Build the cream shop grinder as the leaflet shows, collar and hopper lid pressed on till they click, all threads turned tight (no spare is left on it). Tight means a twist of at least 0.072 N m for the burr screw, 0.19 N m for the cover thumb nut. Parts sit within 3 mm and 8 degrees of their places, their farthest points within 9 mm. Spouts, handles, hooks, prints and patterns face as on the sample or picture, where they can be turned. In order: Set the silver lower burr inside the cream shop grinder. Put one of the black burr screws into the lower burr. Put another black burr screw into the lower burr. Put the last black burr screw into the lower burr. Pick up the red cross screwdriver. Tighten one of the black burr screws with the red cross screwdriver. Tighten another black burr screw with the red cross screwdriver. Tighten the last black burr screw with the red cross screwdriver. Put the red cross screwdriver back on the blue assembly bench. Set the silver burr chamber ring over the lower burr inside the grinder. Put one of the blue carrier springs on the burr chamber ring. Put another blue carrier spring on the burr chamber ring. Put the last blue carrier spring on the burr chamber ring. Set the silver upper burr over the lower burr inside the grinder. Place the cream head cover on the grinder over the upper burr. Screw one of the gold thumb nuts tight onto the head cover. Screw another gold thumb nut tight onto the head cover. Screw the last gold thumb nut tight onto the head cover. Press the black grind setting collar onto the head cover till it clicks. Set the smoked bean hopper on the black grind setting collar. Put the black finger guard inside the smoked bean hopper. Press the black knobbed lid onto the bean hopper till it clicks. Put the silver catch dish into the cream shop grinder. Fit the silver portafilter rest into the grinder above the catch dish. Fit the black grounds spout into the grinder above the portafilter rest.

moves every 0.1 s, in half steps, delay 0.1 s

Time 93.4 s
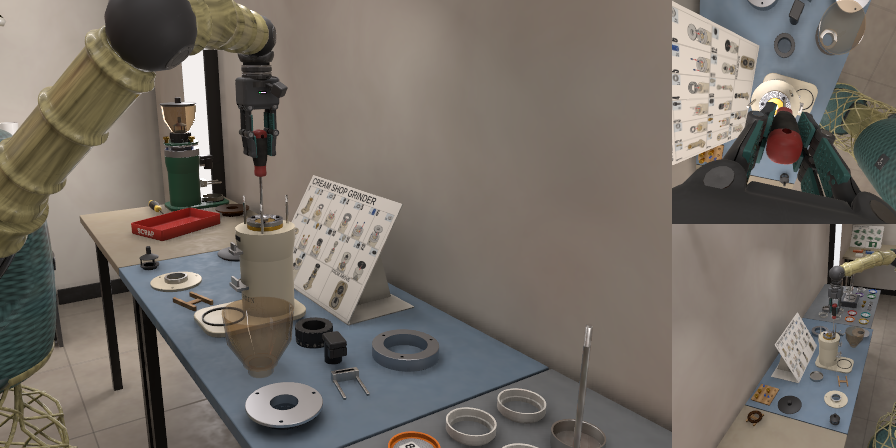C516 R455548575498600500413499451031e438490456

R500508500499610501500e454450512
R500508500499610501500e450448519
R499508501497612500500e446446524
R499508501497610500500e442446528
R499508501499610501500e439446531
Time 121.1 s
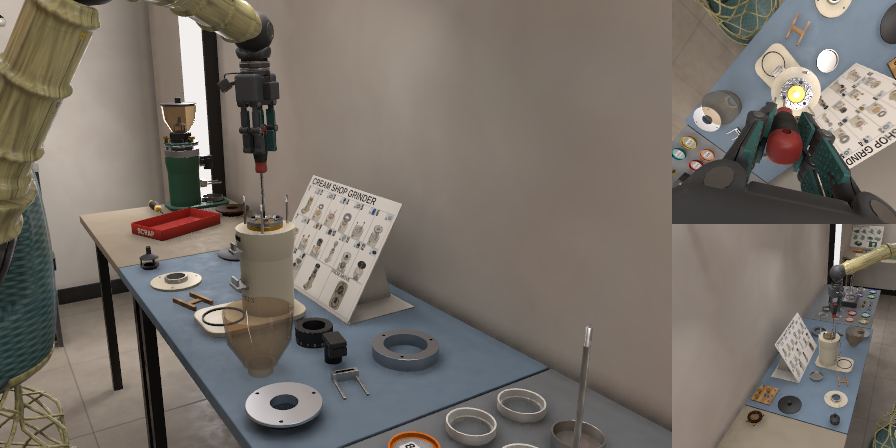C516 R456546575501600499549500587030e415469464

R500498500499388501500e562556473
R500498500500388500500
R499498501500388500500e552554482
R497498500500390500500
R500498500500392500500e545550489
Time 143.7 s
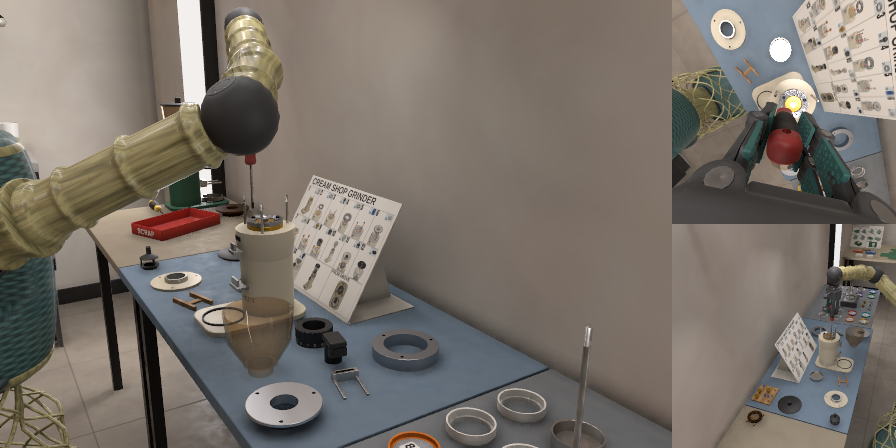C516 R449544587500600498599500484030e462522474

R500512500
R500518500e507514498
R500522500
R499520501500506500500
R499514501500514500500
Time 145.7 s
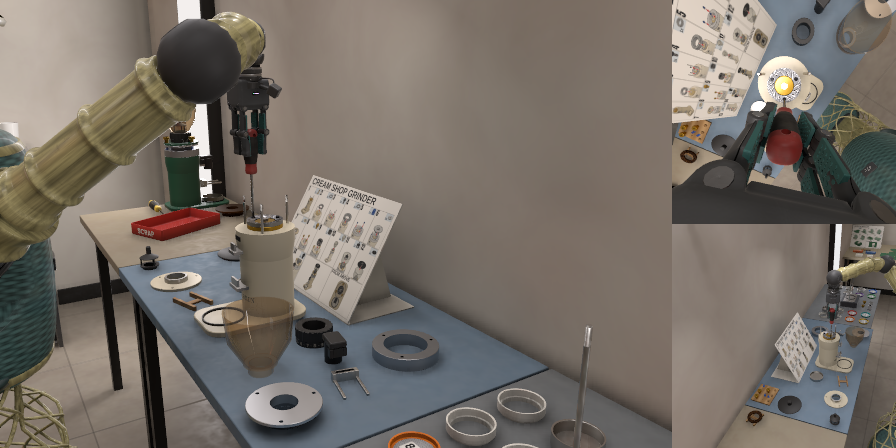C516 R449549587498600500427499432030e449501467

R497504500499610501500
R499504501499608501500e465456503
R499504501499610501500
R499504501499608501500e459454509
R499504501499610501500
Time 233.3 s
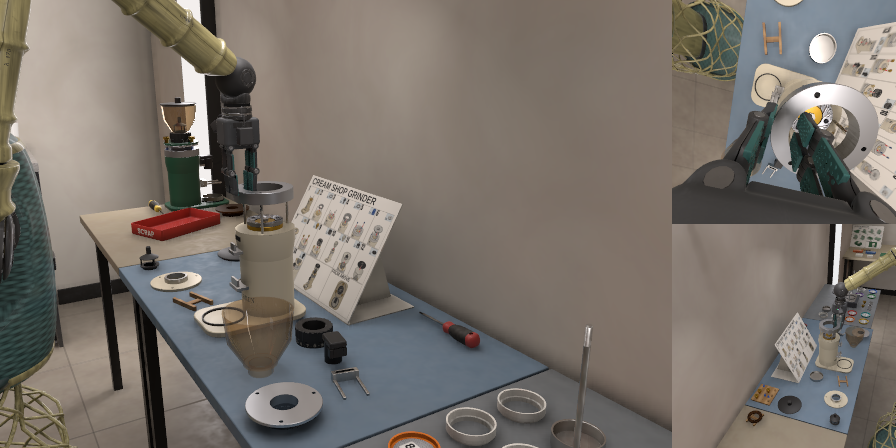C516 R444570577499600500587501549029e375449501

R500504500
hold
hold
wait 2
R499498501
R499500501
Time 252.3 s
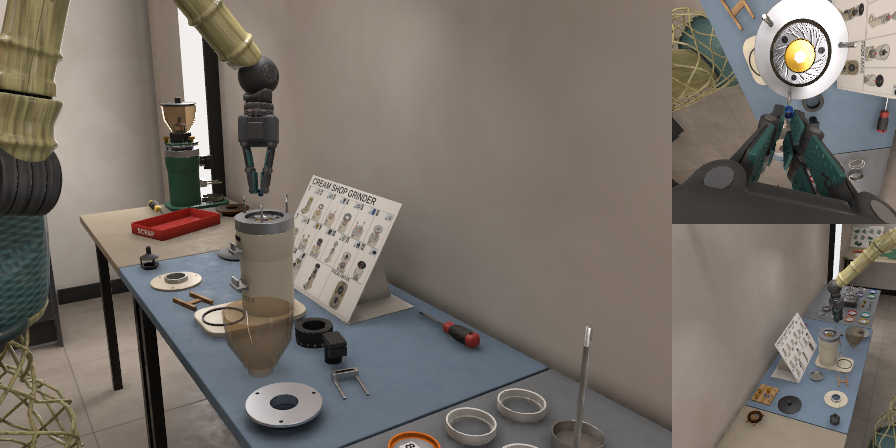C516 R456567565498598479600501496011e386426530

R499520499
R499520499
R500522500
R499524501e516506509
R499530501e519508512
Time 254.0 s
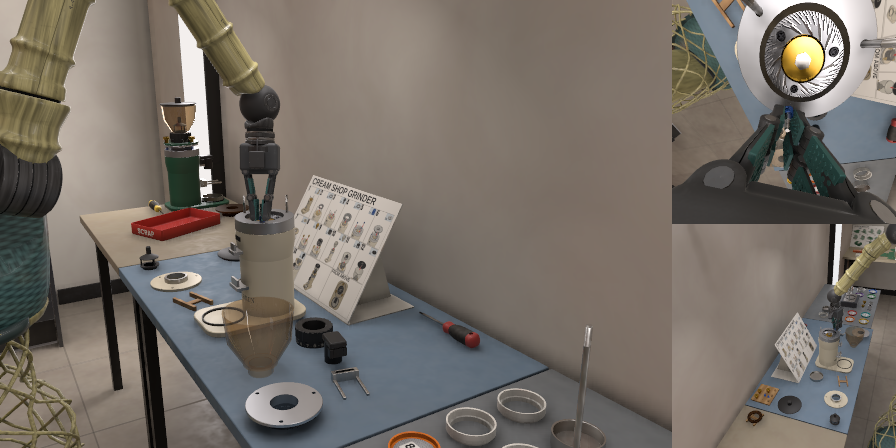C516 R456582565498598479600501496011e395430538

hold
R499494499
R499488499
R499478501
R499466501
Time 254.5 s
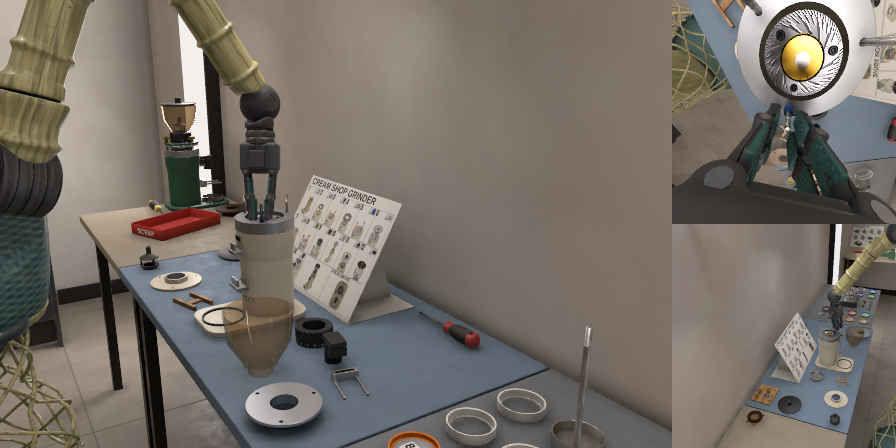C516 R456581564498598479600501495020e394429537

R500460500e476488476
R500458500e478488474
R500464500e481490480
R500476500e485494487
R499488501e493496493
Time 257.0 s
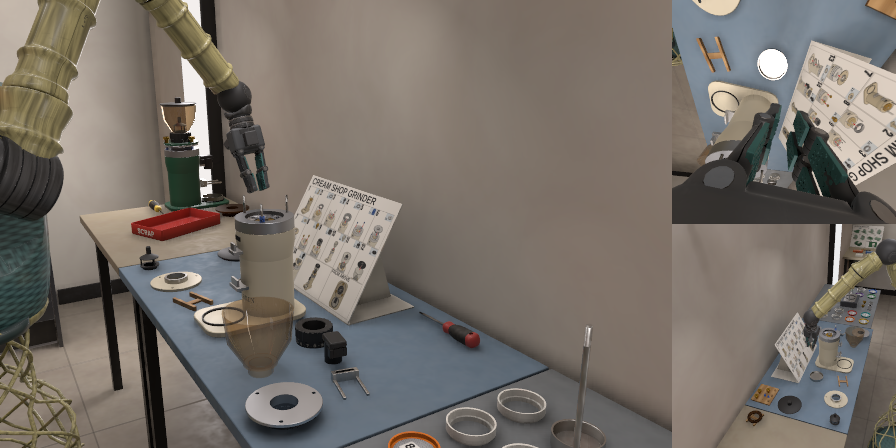C516 R446580630523594475587491548020e379442577

R501558591494480495497e534554563
R506558592494478495500e541560559
R506560592494478495500e540564558
R507558590494480495500e530570562
R509558592493480493500e530574559
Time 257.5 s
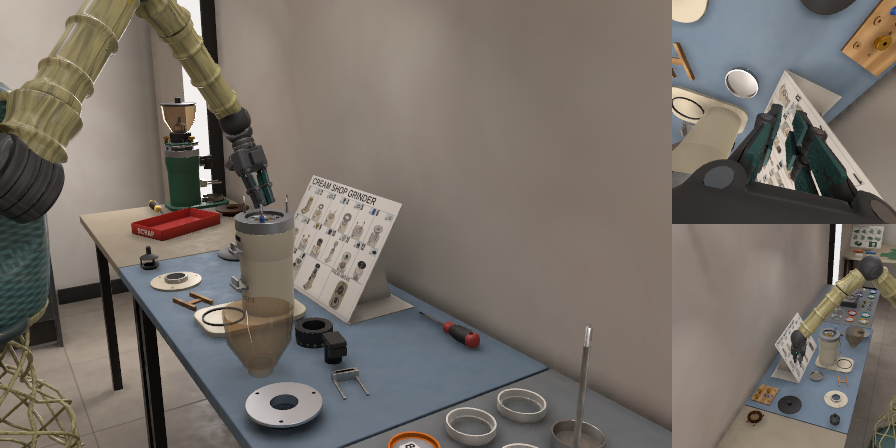C516 R446598659533591474574492566017e388459595

R509558592493478493500e545578552
R513558590493480493500e542582552
R517558591493480493500e543590550
R517558591491480495500e532598551
R518558590491480495500e531602547
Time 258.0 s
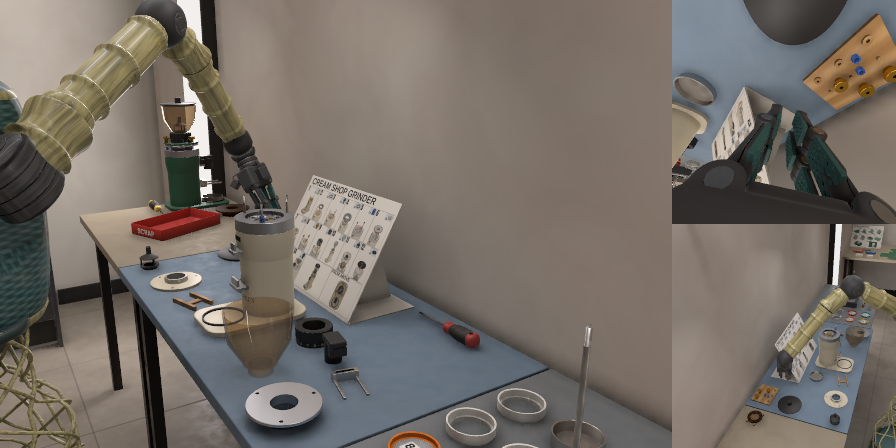C516 R449614684542587474560495580017e398482611

R520558588491480495500e530608544
R521556584491482495500e515612546
R519548571494484495500e500596538
R514532550496488496500
R508514527497492497500
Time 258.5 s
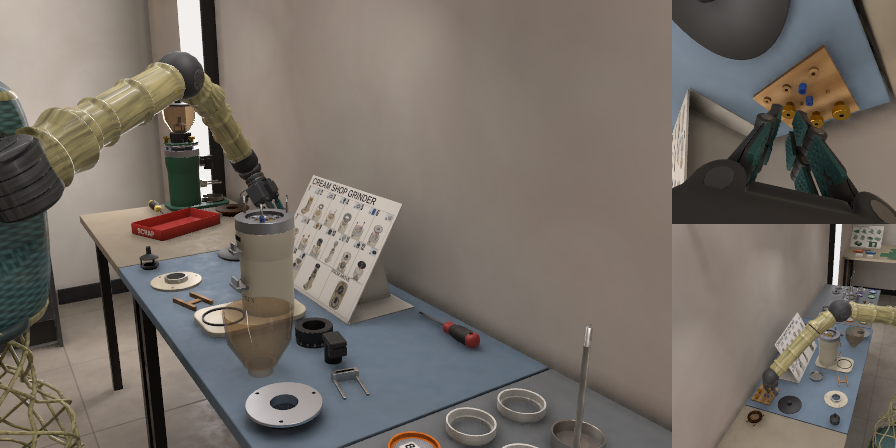C516 R453628705549583474547500588017e404511623

R506504508
R503502500
R501500499501500499500
hold
hold
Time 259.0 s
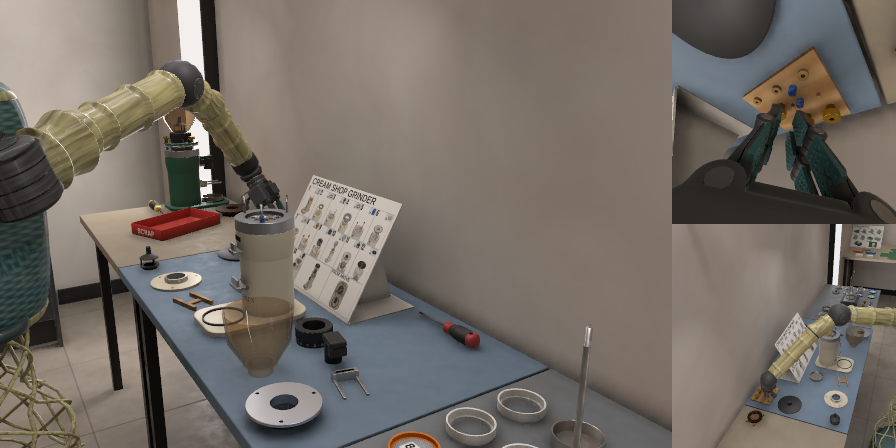C516 R454630709551582474544501590017e403516625

R500506500
R500512500
R500522500
R501528499
R500528500
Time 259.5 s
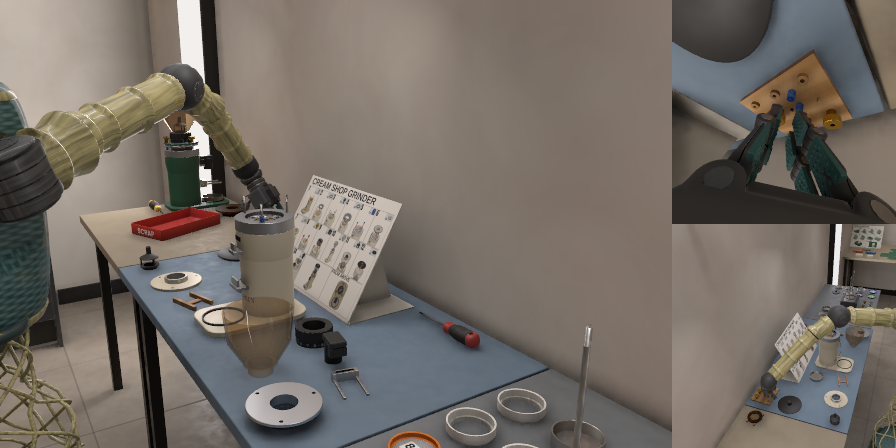C516 R454633709551582474544501590017e403518626

R500524500
R499516499
R499508499
R500502500
hold
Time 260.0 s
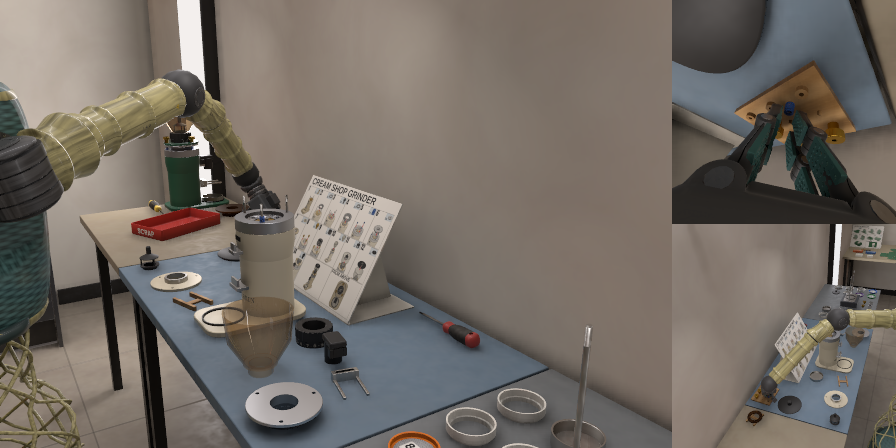C516 R454639708551582474544500590017e403522627

hold
R500500500500500500490
hold
hold
hold
hold
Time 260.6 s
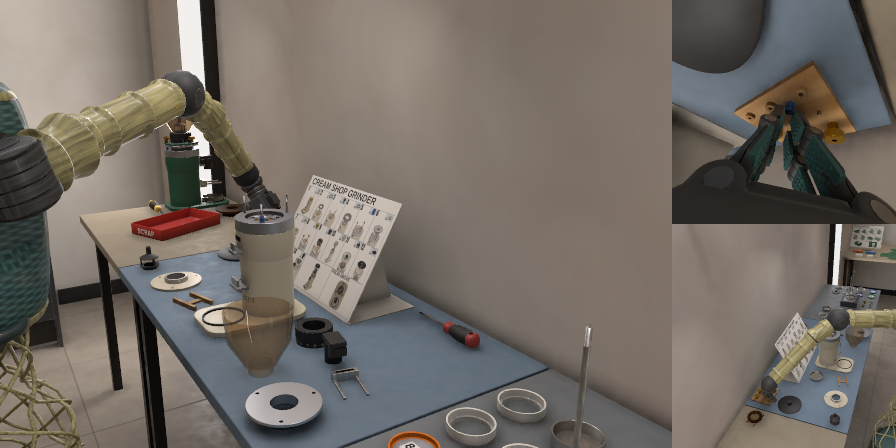C516 R455639708551582474544500590011e403522627

hold
R499494499
R499486499
R500472500
R500464500e505476491
R500466500
R500476500
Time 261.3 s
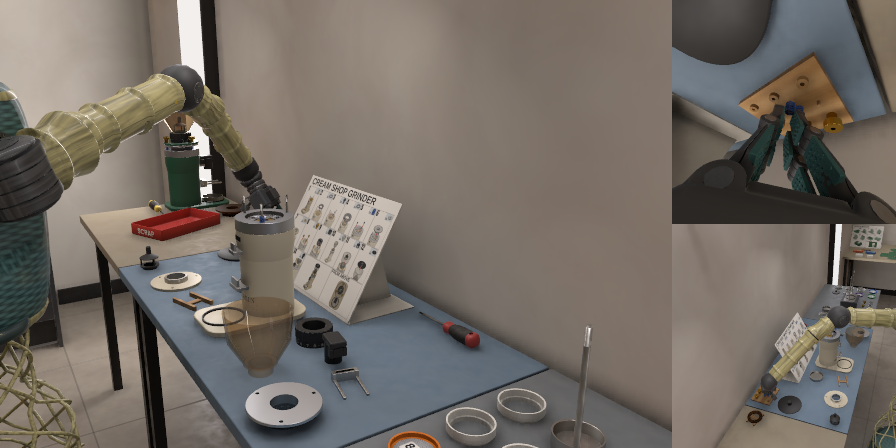C516 R454633708551582475544500590011e403518626

R500486500
hold
hold
hold
hold
R498490487
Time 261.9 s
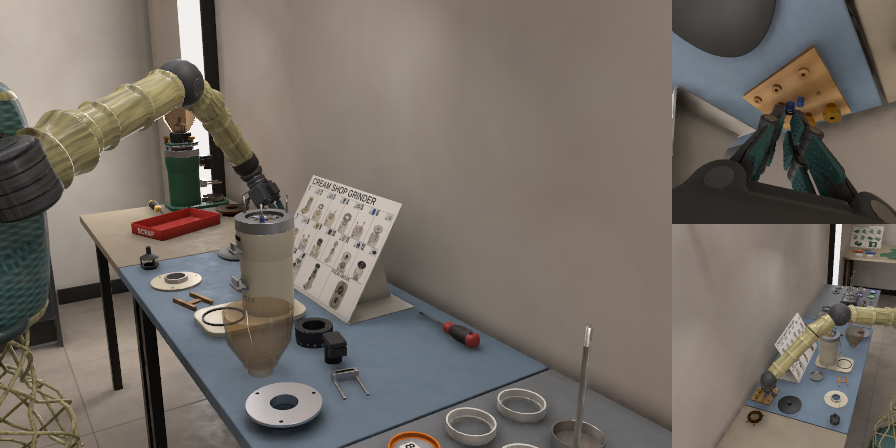C516 R455630708551582474544500590011e403516625

R497476470
R498454449
R495438431500498500500e504402460
R493430421
R492428417
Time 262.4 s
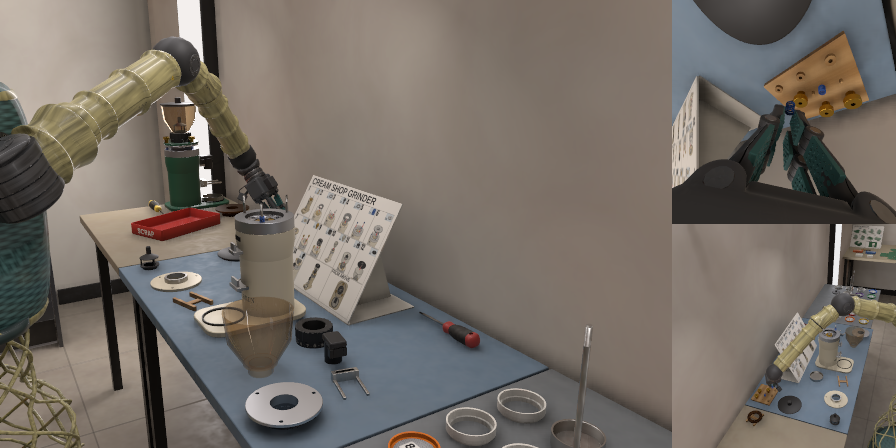C516 R454621698552582475543500590011e403500619

R492428417
R493428418497500500500e496408439
R494428414
R494432411499500501500
R493438410e491420430
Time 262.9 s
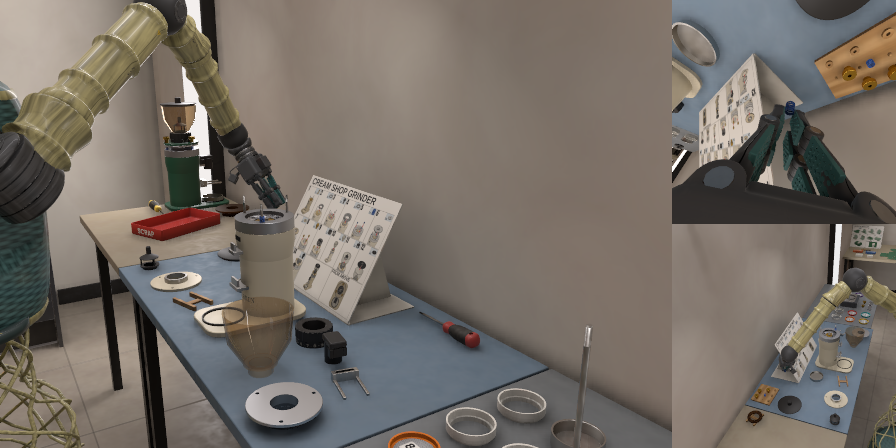C516 R452602675552582476542499591011e400472603

R493444407499500501500e492426428
R493448404499498501500e488430427
R494448403e486432423
R491448403e486438423
R491448403497500500500e485440419
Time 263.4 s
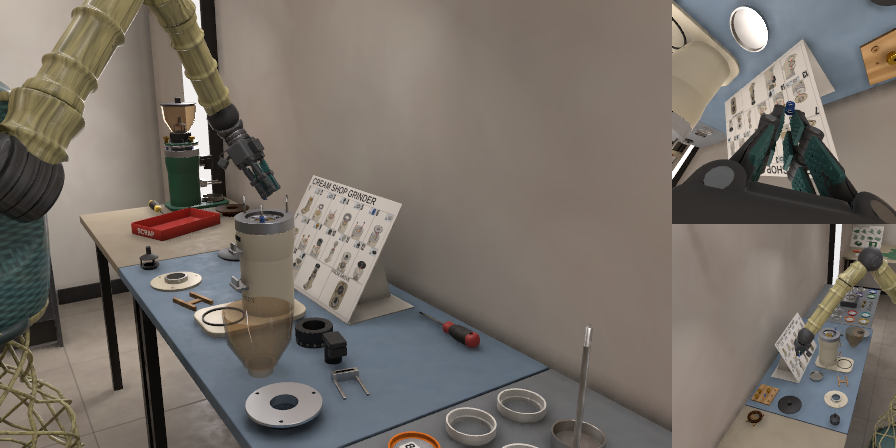C516 R451586649552582477541499591011e396451582

R493450404e483444417
R494450403e483446412
R494448403500498500500e481450407
R494448403e481452405
R494454403e481458405
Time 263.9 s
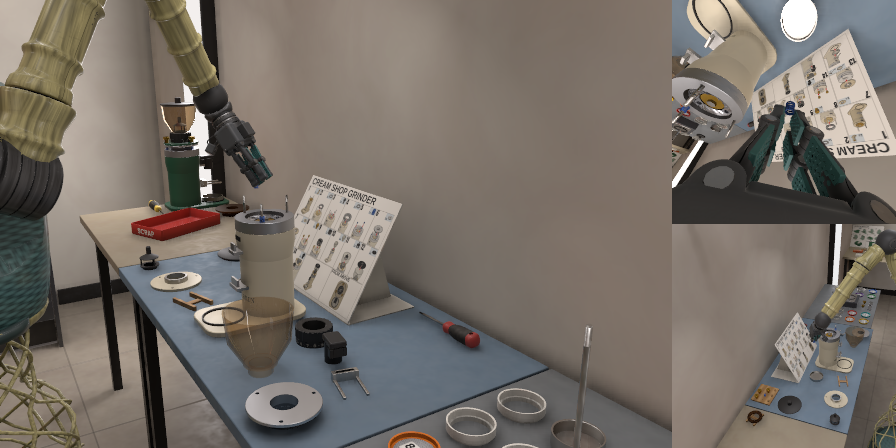C516 R449572622552582478539499592011e391435558

R492462401497500500500e480466406
R492476401e480472415
R493490407e481478429
R494500430500500500500e486486453
R498504455e490492472
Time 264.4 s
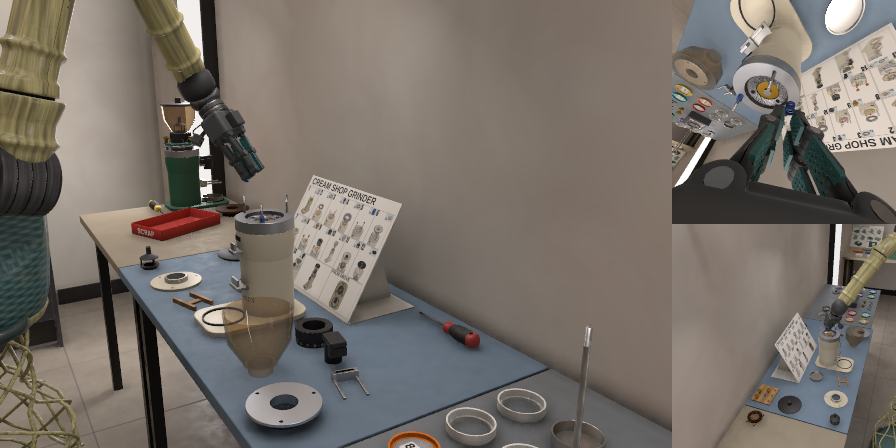C516 R446564595553582478539499592011e386426534

R499504480e495498490
R498502496497500500500e499500499
Re501500501
hold
R500500500
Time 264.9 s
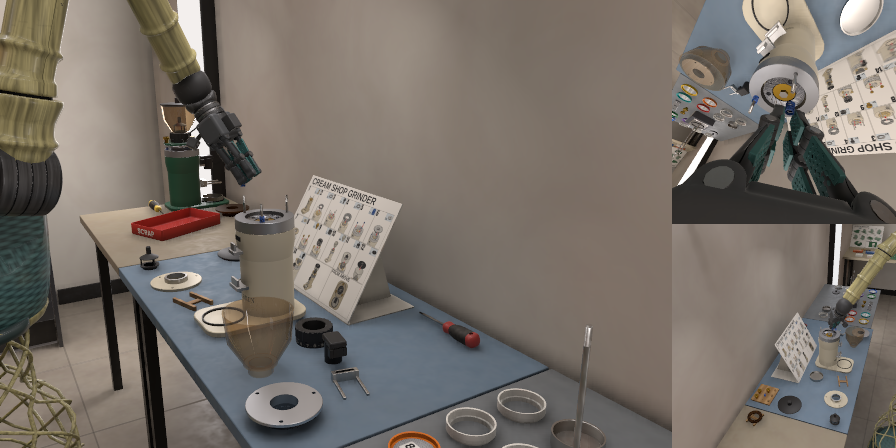C516 R446565589553582478538500592011e384425530

R500504500
R500508500
R497514500
R497518500
R499520501
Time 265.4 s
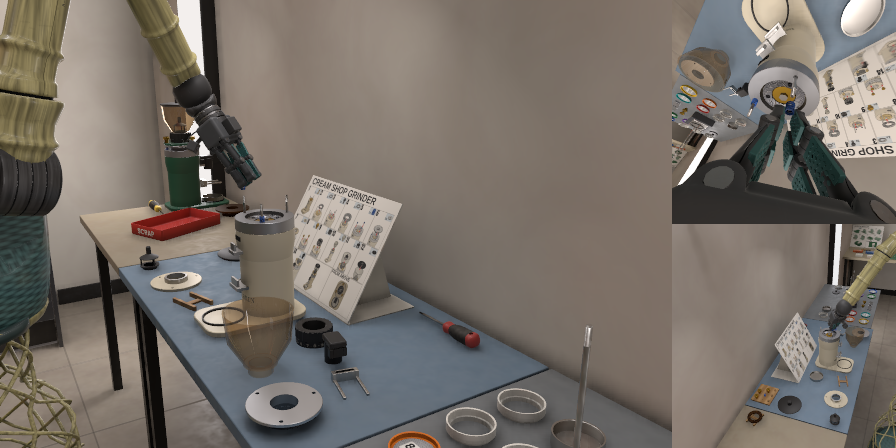C516 R446567588553582478538500592011e384426532

R500520500
R500522500e508504518
R500524500e508506521
R500530500e504508531
R497532500e503510535
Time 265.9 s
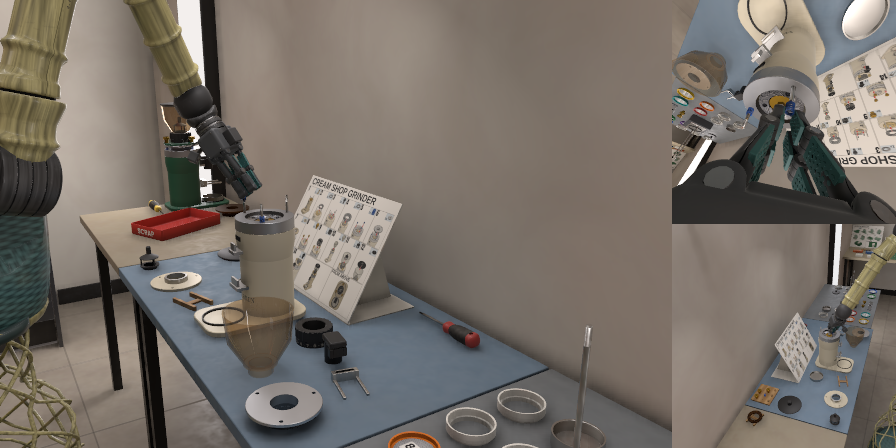C516 R446574588553582478538500592011e385427538

R497530500e503508532
R497524500e504508525
R499516501
R500508500
hold
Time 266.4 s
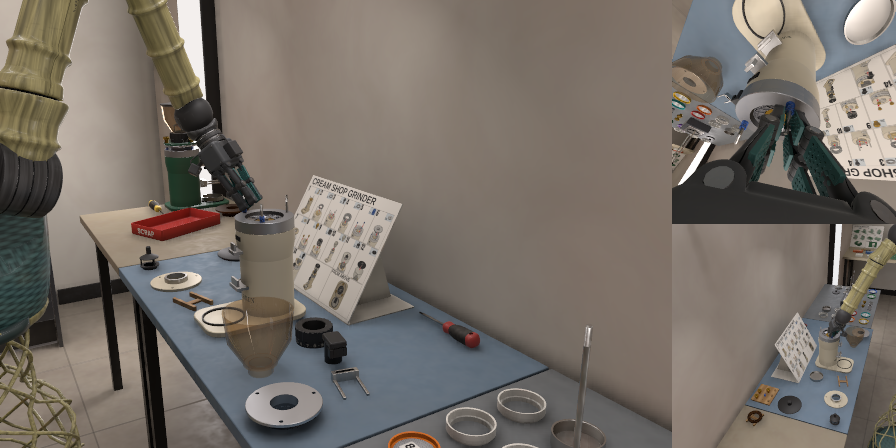C516 R446580589553582478538500592011e386430547

hold
hold
R499500501500500500510
R499500501500500500509
hold
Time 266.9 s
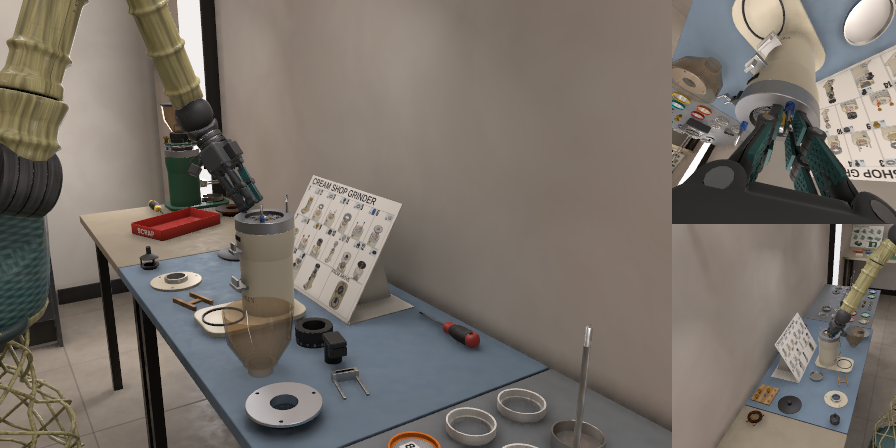C516 R446581589553582478538500592021e386430547

hold
R499496499
R499490499
R500478500
R500466500
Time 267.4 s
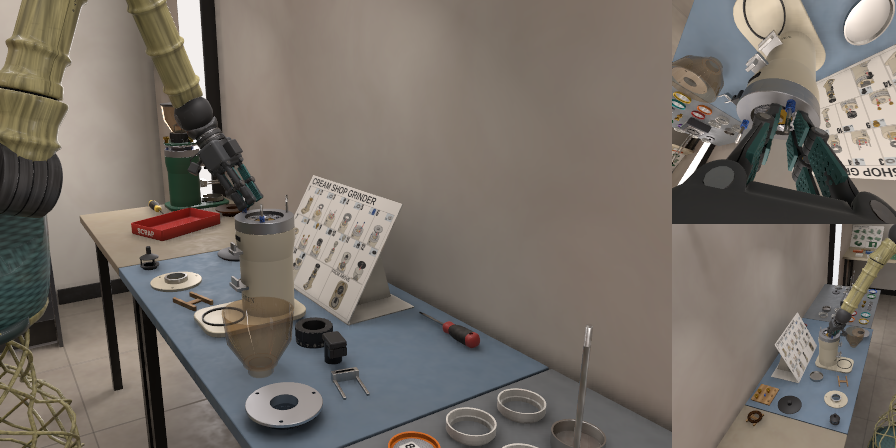C516 R446579588553582478538500592020e386429546

R500460500e498488455
R500458500e499488453
R500464500e495490463
R499476501e497494476
R499486501
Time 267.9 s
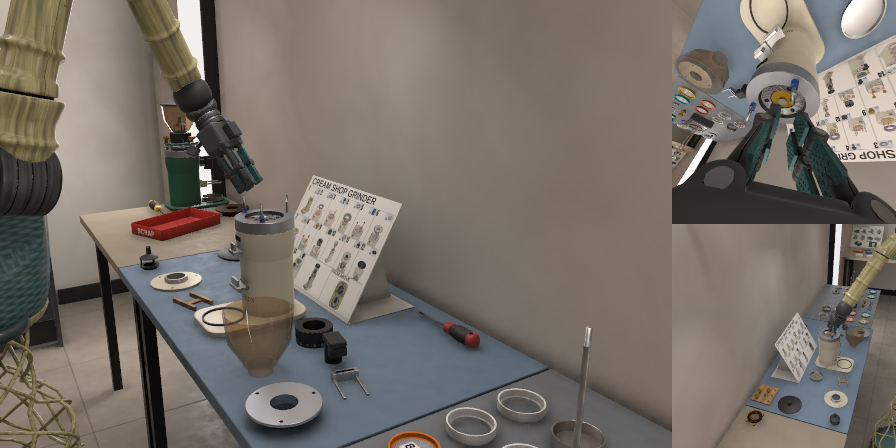C516 R446569588553582478538500592020e385426535

hold
hold
hold
hold
R502494515497492503500
R503490535493484507500
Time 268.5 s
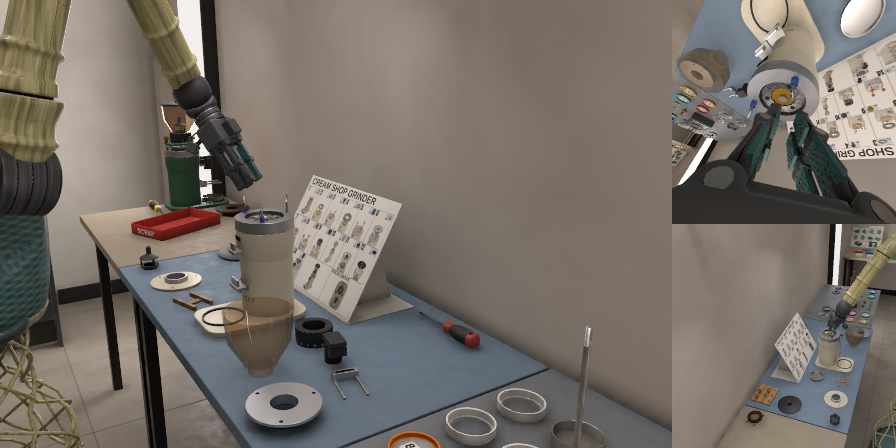C516 R446568588553582478538500592020e385426533

R504488561487472515500e562514491
R507490582483462519500e588524496
R510506593483456522500e596534514
R510522599483452522500e595544532
R508536599483452522500e593552544
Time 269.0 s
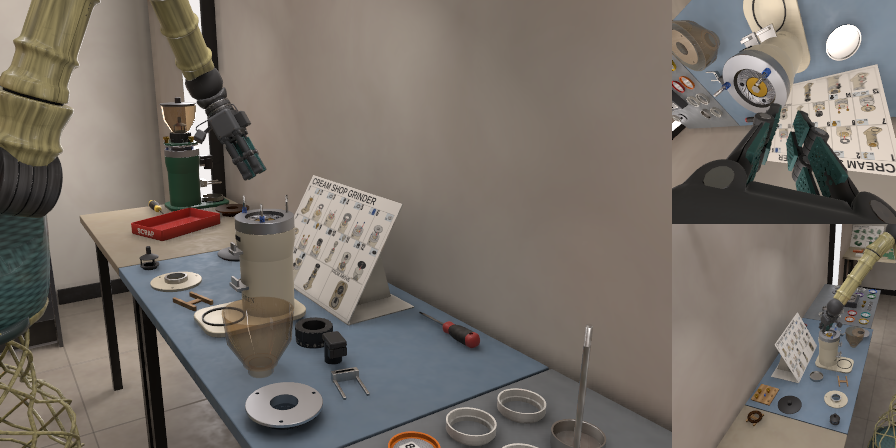C516 R447566606546587482509516598020e402431533

R507544596485452522500e587558550
R507548596487450520500e583562551
R507548596488450519500e579566553
R509548597490450520500e573570553
R507548596491450519500e566572552
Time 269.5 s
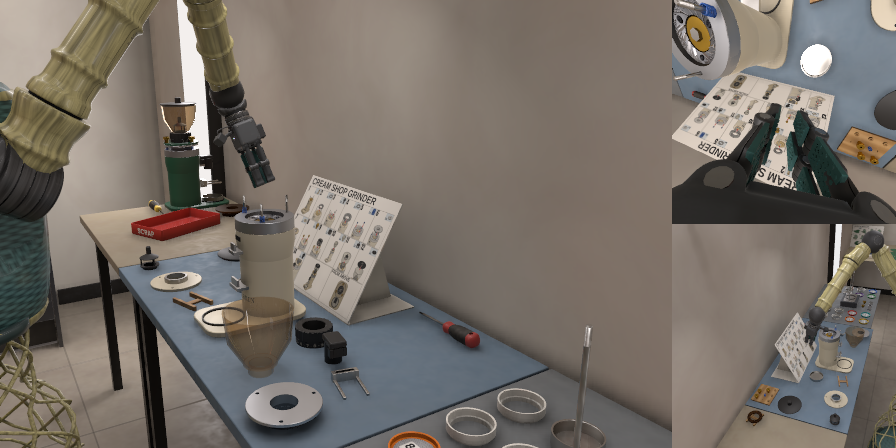C516 R449576630536592486465527590020e426448547

R507548596492450517500e562574551
R507548593494448516497e556578551
R506550595497448516500e551580551
R506552595497450516500e544582553
R507556590498450514500e538584553
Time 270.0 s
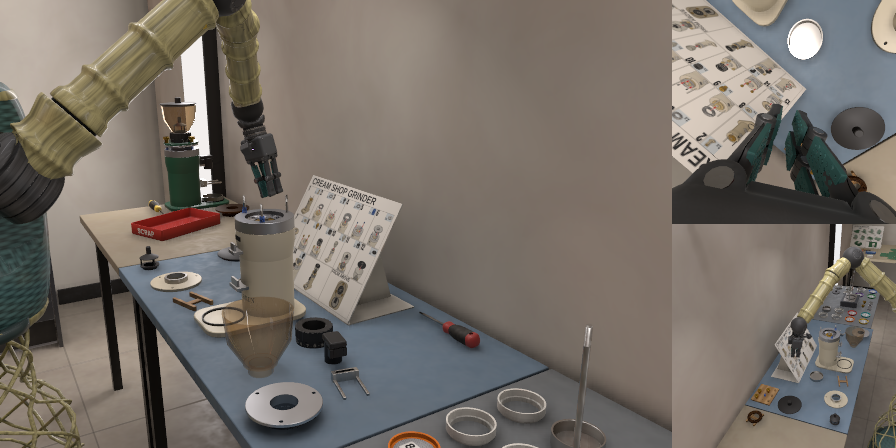C516 R452591660522597493420523555017e443469563

R506562589499450513500e535590554
R507564587499452513500
R506564586502454513500
R504566585503454511500
R504566585503452511500e511598553
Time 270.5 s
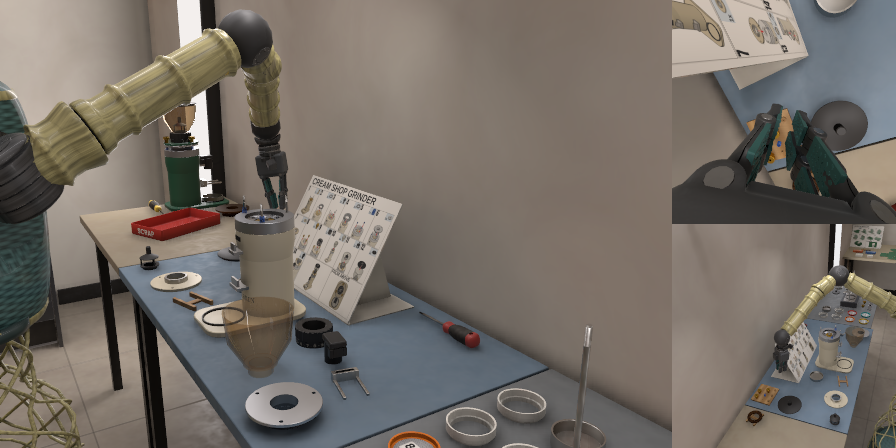C516 R454607684510599498401511513017e451494578

R506564586505452510500e507602552
R506566586505452510500e497604554
R504562582506456508500e488600554
R504558576507458507500
R501544558506468505500
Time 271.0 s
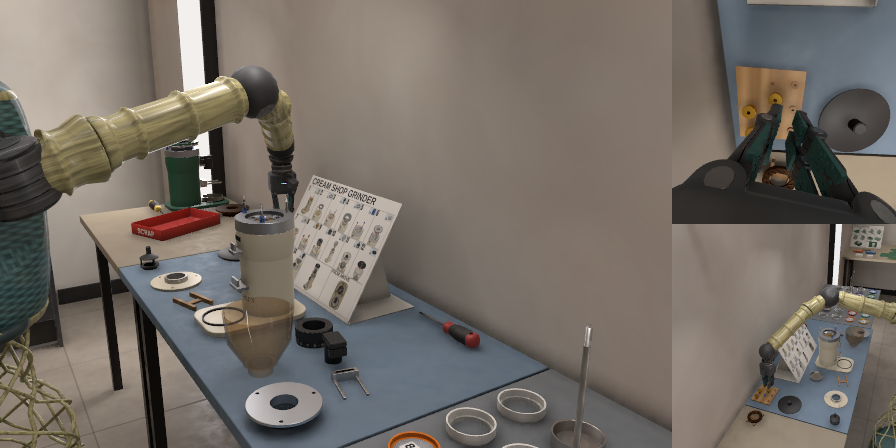C516 R456625707499600503405500470017e451522594

R500528538506480503500
R498512520504490501500
hold
R499498501501500499500
hold
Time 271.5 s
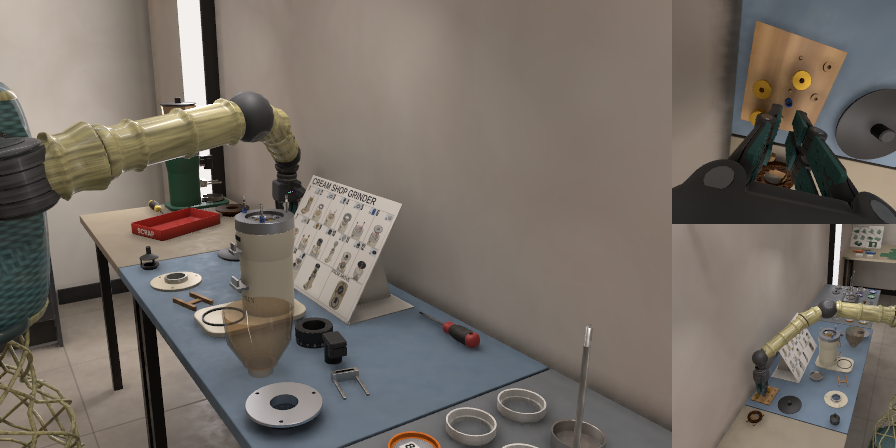C516 R456632716495600505412498453017e447534600

R499500501
R499504501
R499512501
R497520500
R497528500
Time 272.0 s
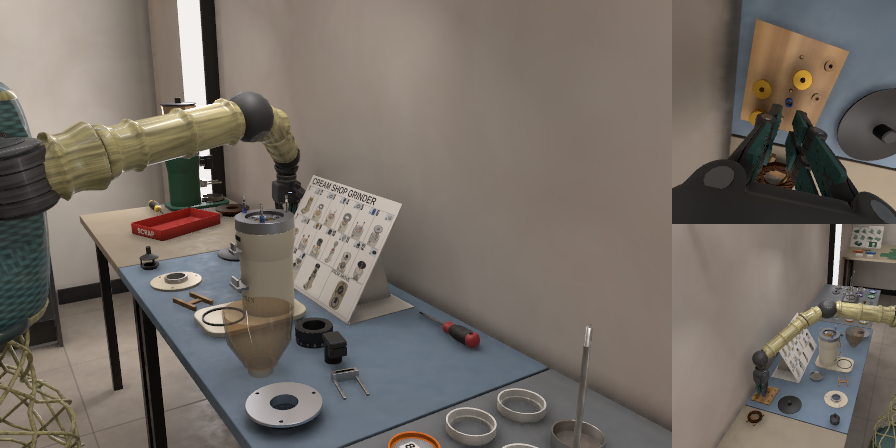C516 R456632716495600506412499453017e447534600

R497530500
R500526500501500499500
R500516500
R500508500
hold
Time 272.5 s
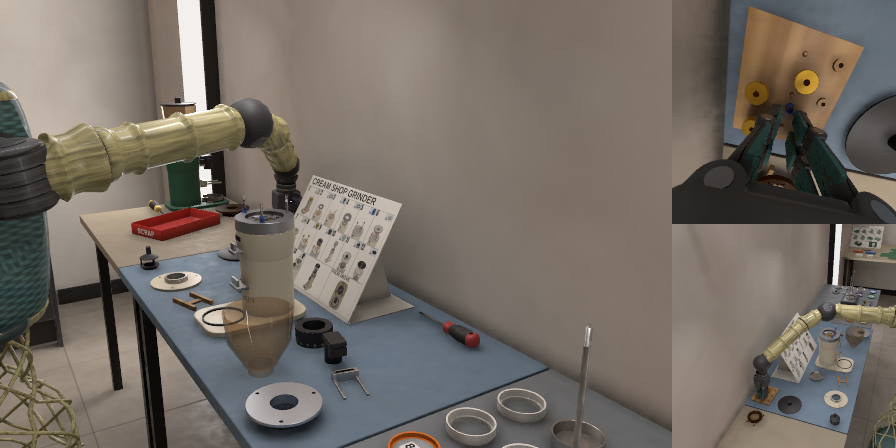C516 R456640716496600506412499453017e447538601

hold
R499500499500500500490
hold
R500498500
hold
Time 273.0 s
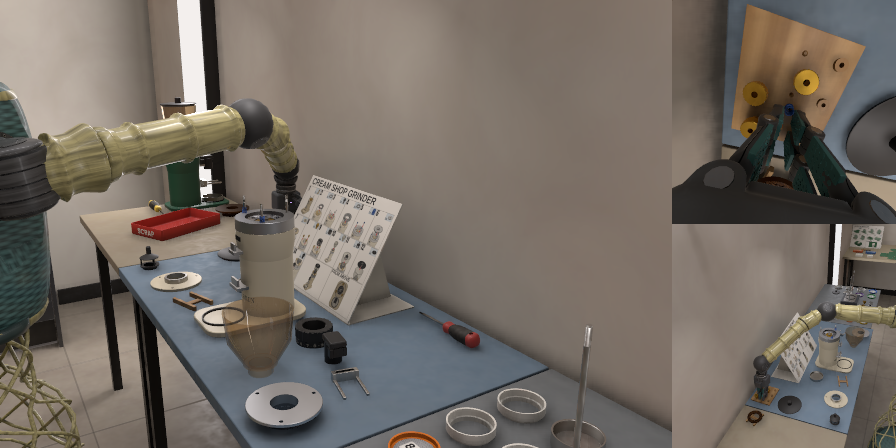C516 R456640716496600506412499453012e447538602

hold
hold
R500494500
R500486500
R499472499e505488494
R499464499e505484494
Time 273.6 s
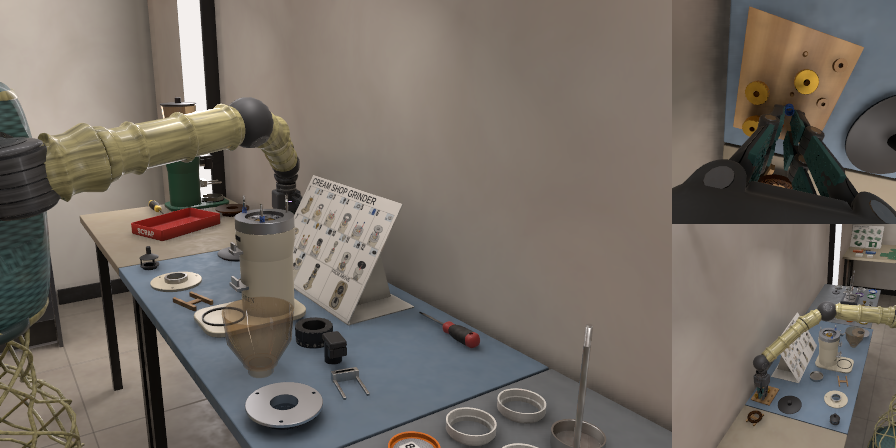C516 R456639716496600506412499453011e447537601

R500466500e503484497
R499474501
R499486501
hold
hold
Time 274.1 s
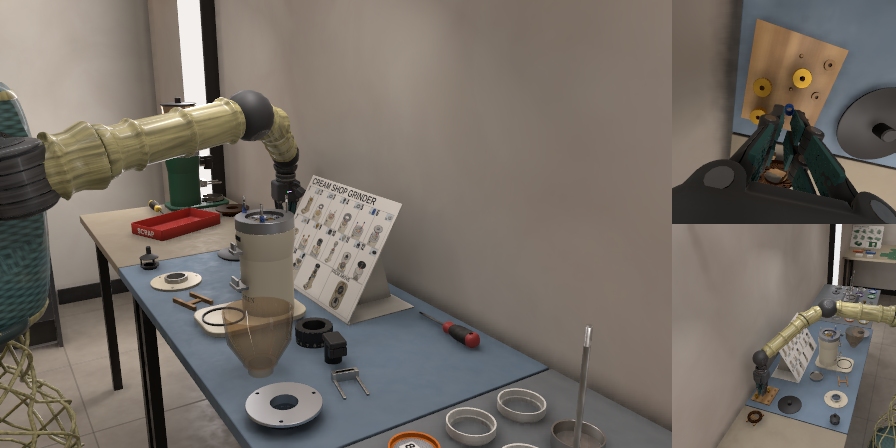C516 R456631716496600506412499453011e448533600

R492490488
R484478470500498500500
R473460446
R467448427499498501500e537428436
R468440417497496500500e538426426
